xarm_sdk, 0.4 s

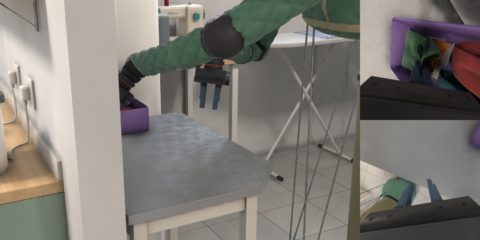R 480 -144 93, 20 19 -96, 71 -70 0, 36. L 834 -259 69, 70 12 -70, -69 -12 -71, 4. Base. Camera 1019 1442 560, -25 -92 -30, -96 27 -2
right.set_servo_cartesian([480.4, -144.5, 92.5, 179.8, -16.0, 45.3])
right.set_gripper_position(281)
left.set_servo_cartesian([833.6, -258.6, 68.6, -134.8, -0.1, -79.9])
left.set_gripper_position(30)
base.move(0.0, 0.0, 0.0)

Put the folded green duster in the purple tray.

left.set_servo_cartesian([832.8, -259.1, 69.7, -134.7, 0.0, -79.9])
left.set_gripper_position(153)
